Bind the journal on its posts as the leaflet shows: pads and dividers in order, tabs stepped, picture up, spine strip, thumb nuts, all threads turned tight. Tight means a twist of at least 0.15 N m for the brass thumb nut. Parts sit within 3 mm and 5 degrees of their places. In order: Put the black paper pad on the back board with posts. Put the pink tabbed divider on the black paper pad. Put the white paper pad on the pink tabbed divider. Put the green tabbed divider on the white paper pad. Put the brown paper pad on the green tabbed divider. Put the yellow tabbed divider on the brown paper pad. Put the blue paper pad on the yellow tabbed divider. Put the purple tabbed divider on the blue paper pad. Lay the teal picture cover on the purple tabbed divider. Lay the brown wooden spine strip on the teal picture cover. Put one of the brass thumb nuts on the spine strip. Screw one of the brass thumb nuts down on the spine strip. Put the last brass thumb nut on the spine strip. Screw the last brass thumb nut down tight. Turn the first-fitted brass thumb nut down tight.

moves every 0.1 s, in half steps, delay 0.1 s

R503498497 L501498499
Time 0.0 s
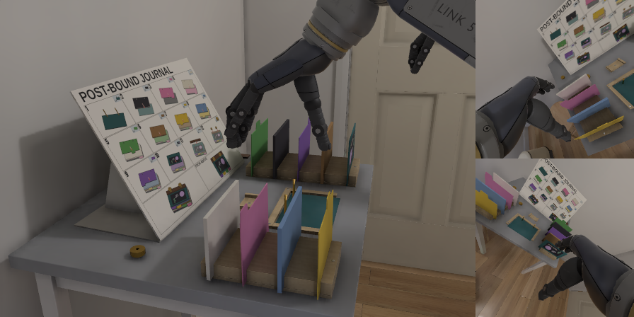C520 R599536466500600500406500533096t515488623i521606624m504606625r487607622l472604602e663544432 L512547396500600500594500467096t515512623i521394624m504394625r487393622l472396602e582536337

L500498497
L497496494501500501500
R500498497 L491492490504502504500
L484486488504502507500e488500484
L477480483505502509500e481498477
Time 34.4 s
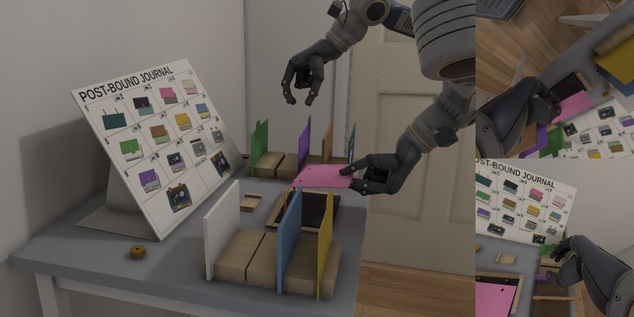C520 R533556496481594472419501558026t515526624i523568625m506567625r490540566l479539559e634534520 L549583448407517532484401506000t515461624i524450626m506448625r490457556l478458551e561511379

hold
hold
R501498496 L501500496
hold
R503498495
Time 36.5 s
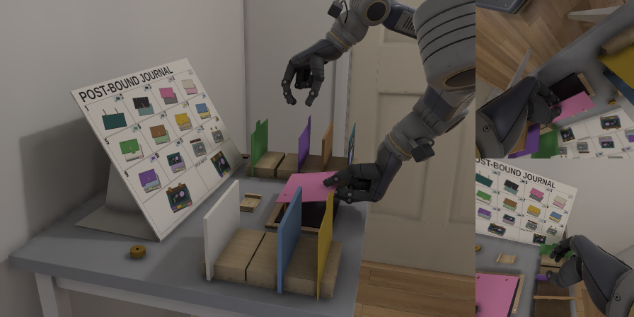C520 R533556495481594472419501558026t515526624i523568625m506567625r490540566l479539559e634535520 L542589449407523530475403497000t515461624i524451625m506448625r490457556l478458551e560513374

L502506499
L502506499
L504504499
L501502497
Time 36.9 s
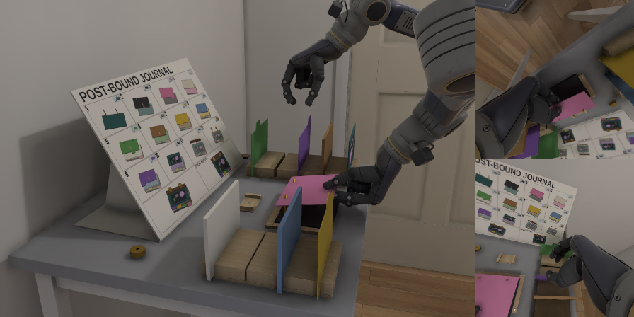C520 R533556495481594472419501558026t515526624i523568625m506567625r490540566l479539559e634534520 L542590449407523530475403497000t515461624i524451625m506448625r490457556l478458551e561514375

hold
L501498497
hold
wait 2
L502500499494502494500t502493498i499504499m500502499
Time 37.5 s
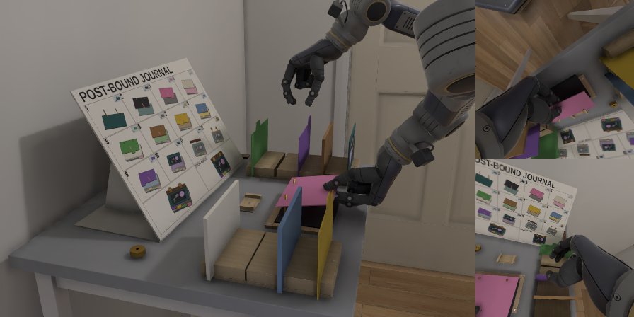C520 R533556495481594472419501558026t515526624i523568625m506567625r490540566l479539559e634534520 L542591449407523530475403497000t515461624i524451625m506448625r490457556l478458551e561515374

L502500499487504487500t501500500i500499500m500501500
L502500499484504484500t500501500i500498500m500499500
L502502499483504482500t500502500i500496501m500497500
L504502499485504480500t500503500i501494501m500496500
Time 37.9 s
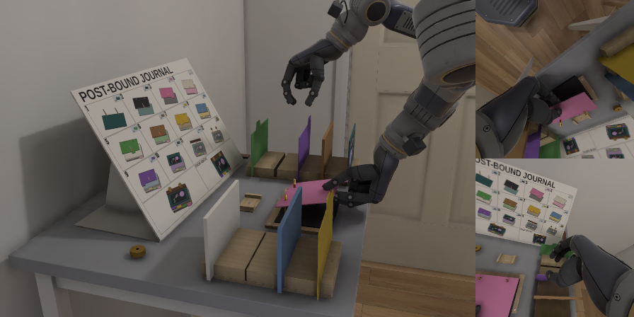C520 R533556495481594472419501558026t515526624i523568625m506567625r490540566l479539559e634534520 L542591449411534530466406507000t515464624i523451625m506447625r490457556l478458551e560512375

L504504499486504477500t500506500i500487500m500493500r500501502l500501501
L502506499488502477500i501485500m500494500r500500504l501502505
L501506497492500475500t500502500i500491499r500501503l500501503
L511504494494500481500t500499500i500497500r500502506l501501505
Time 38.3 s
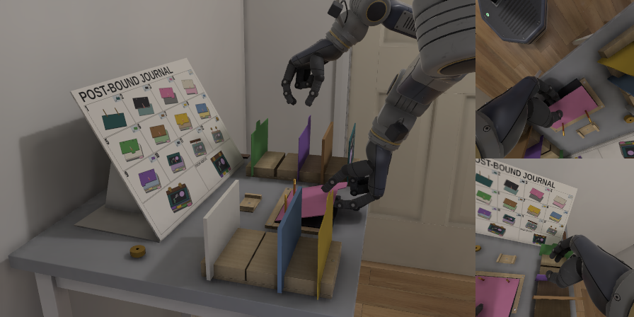C520 R533556495481594472419501558026t515526624i523568625m506567625r490540566l479539559e634534520 L543593449419552527451415517015t515470624i524438626m506440625r490458559l478460554e560510376

L520502491496500489500i500501500m500499500l501501504
L527502491497500492500r500501505l501501504e500498500
L526502489r500500502e499498498
L527496491499500498500r500500502e499496496
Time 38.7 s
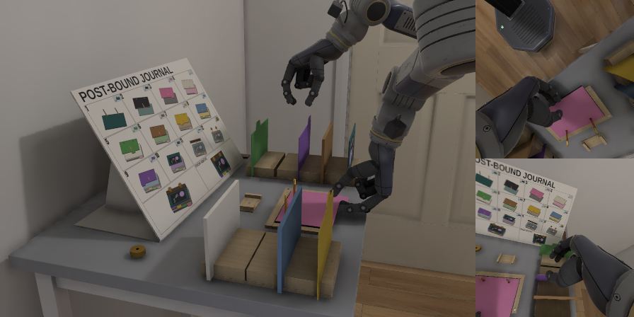C520 R533556495481594472419501558026t515526624i523568625m506567625r490540566l479539559e634534520 L547595448424560526443420519015t515468624i524438626m506439625r490460565l479461559e560510376

L526492489r500500501e499496496
L524488490e499496496
L520480491t500504500i500496500m500496500e497492492
L510450492502498499500t500505500i500495500m500494500e495472491
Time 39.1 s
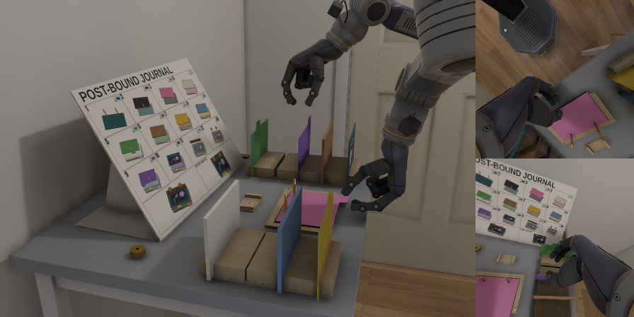C520 R533556495481594472419501558026t515526624i523568625m506567625r490540566l479539559e634534520 L553593446425560526443420520015t515468624i524438626m506438625r490460566l479461559e560509375

L497422492504492499500
L487420494511476496500i500498500
L483432493519460494500
L480440490521454493500
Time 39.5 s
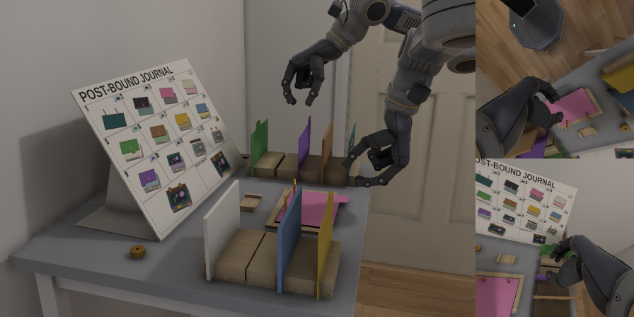C520 R533556495481594472419501558026t515526624i523568625m506567625r490540566l479539559e634534520 L551577445423561520439421507025t515473624i524433626m506433625r490460566l479461559e558502370

L475446487521454493500e498482469
L470450485521454493500
L467454484523454494500
L465458482523454494500
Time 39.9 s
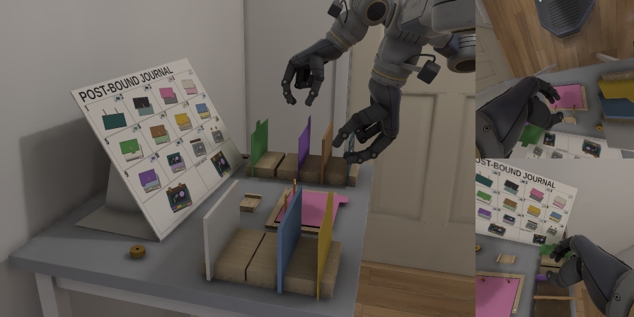C520 R533556495481594472419501558026t515526624i523568625m506567625r490540566l479539559e634534520 L545566441423564502439426472025t515473624i524433626m506433625r490460566l479461559e558499363

L462462481521454493500
L457466479521454493500
L454470477521454493500e503498472
L454474477521454493500e504500473
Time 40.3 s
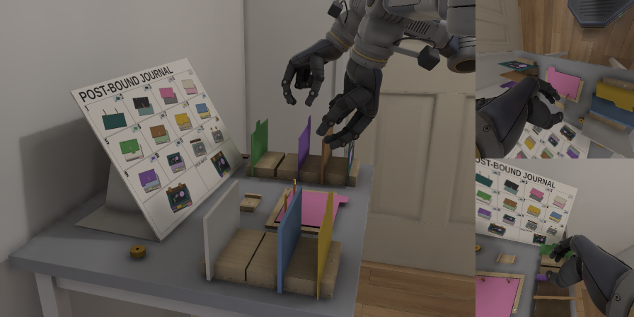C520 R533556495481594472419501558026t515526624i523568625m506567625r490540566l479539559e634534520 L536558437429569486451437440025t515473624i524433626m506433625r490460566l479461559e558499355

L454476476521454495500e504506475
L451480474523454494500e504506475
L449482475523454494500
L449484473521454493500
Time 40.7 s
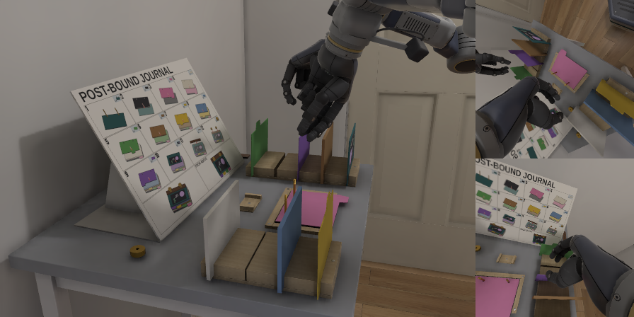C520 R533556495481594472419501558026t515526624i523568625m506567625r490540566l479539559e634535520 L525554431440576475474451417025t515473624i524433626m506433625r490460566l479461559e559499349

L449488475521454493500
R502500499 L451492474521454493500
L451494474521454495500e504510488
L453496474521454495500e504508488
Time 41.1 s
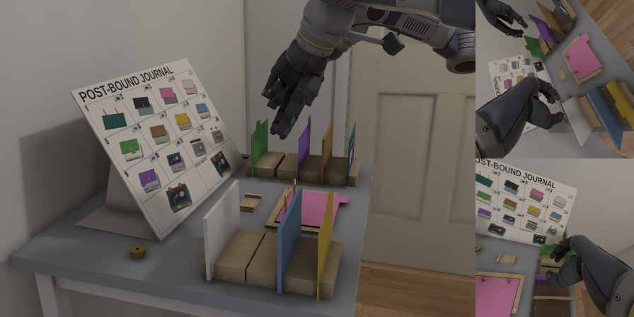C520 R533556495481594472419501558026t515526624i523568625m506567625r490540566l479539559e634535520 L514552425455584469503467406025t515473624i524433626m506433625r490460566l479461559e560502344

L453500474521454495500e503508490
L456502475523454492500
L456502477523454492500
L460504476521454495500
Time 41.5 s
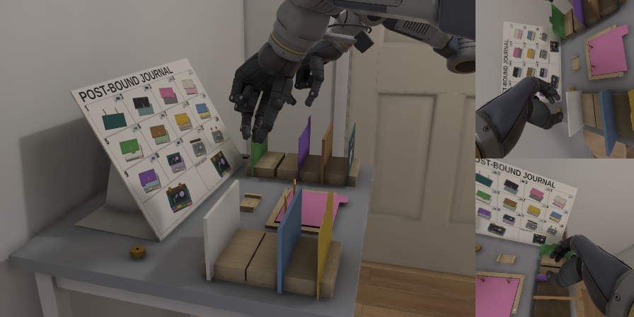C520 R533556495481594472419501558026t515526624i523568625m506567625r490540566l479539559e634535520 L504552420472591470536482409025t515473624i524433626m506433625r490460566l479461559e561504342

L463506477521454495500
L466510480521454495500
L471510482521454493500e501514504
L475512483521454493500e503512501
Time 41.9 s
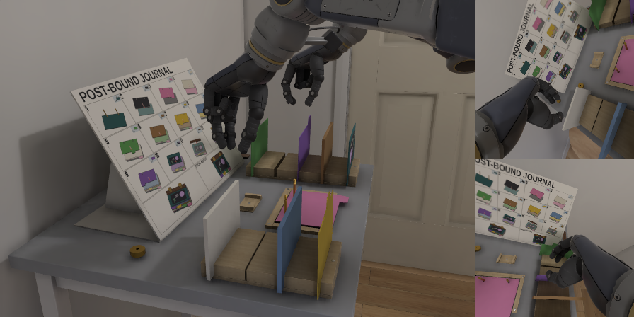C520 R533556495481594472419501558026t515526624i523568625m506567625r490540566l479539559e634535520 L496555416486597478566493425025t515473624i524433626m506433625r490460566l479461559e562508341

L478514484521454495500e501510502
L483516487521454495500
L489516491521456493500
L494512494517464494500
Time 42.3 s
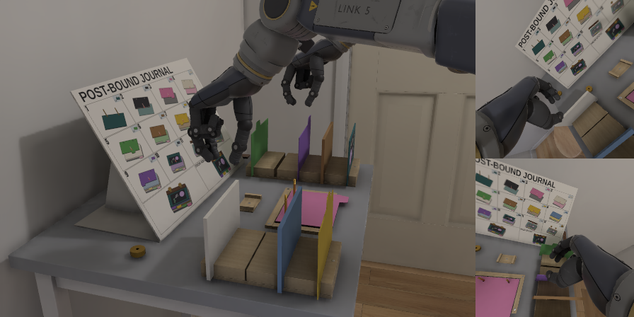C520 R533556495481594472419501558026t515526624i523568625m506567625r490540566l479539559e634535520 L492558413496600492588499452025t515473624i524433626m506433625r490460566l479461559e563511340

L497512497513472496500
L501518497508484497500
L502524499503494501500
L502516499
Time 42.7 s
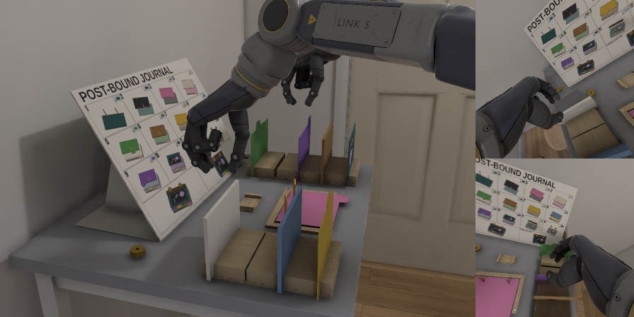C520 R533556495481594472419501558026t515526624i523568625m506567625r490540566l479539559e634534520 L491562413500600500595500468025t515473624i524433626m506433625r490460566l479461559e563515341

L504504499500500500500
hold
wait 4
L503498501
hold
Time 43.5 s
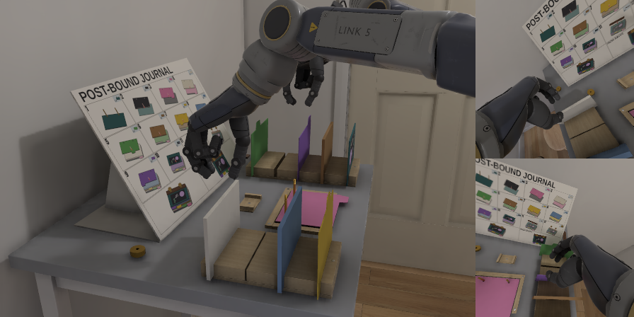C520 R533556495481594472419501558026t515526624i523568625m506567625r490540566l479539559e634534520 L491564413500600500595500468025t515473624i524433626m506433625r490460566l479461559e564516341

hold
hold
L502512499
L502528499
L504542499e502514506
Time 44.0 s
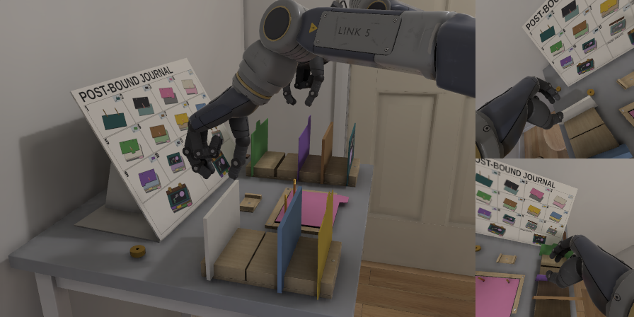C520 R533556495481594472419501558026t515526624i523568625m506567625r490540566l479539559e634534520 L491566413500600500595500468025t515473624i524433626m506433625r490460566l479461559e564518341

L504550501
L502544499
L504534499
L504522499
